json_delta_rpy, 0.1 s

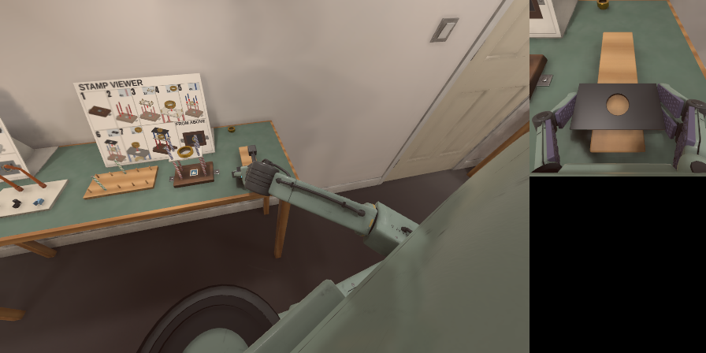R 643 -273 26, 71 -28 -65, -37 -93 0, 103. Base. Camera 222 -45 515, 56 -38 -74, -56 -83 0

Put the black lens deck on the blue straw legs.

{"arm": {"position": {"x": 0.0, "y": 0.0, "z": 13.0}, "grip": 0.78}}
